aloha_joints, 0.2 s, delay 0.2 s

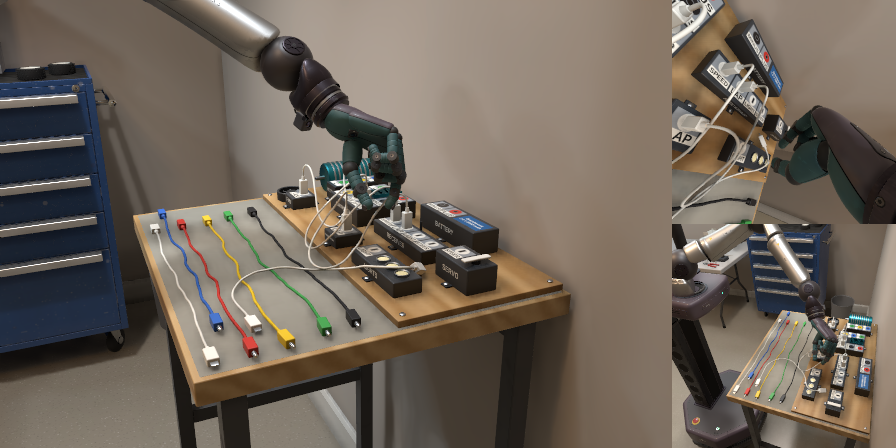R joints -39 70 -55 88 6 17 17, 636 -106 925, -17 -59 -79, 97 -26 -2, 7, tips 15 31 124, 15 62 126, 6 44 71, -10 41 62, -22 40 58. Torso joints 752. Base. Camera 265 -842 1190, 36 87 -34, 92 -39 -2
[-0.674, 1.221, -0.951, 1.536, 0.106, 0.301, 0.290, 0.08, 0.015, 0.031, 0.124, 0.015, 0.062, 0.126, 0.006, 0.044, 0.071, -0.010, 0.041, 0.062, -0.022, 0.040, 0.058, 0.752, 0.000, 0.000, 0.000]

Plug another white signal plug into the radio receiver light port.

[-0.412, 1.096, -0.781, 1.365, 0.172, 0.547, 0.251, 0.09, 0.015, 0.031, 0.125, 0.015, 0.063, 0.126, 0.007, 0.044, 0.074, -0.010, 0.041, 0.065, -0.021, 0.040, 0.059, 0.751, 0.000, 0.000, 0.000]
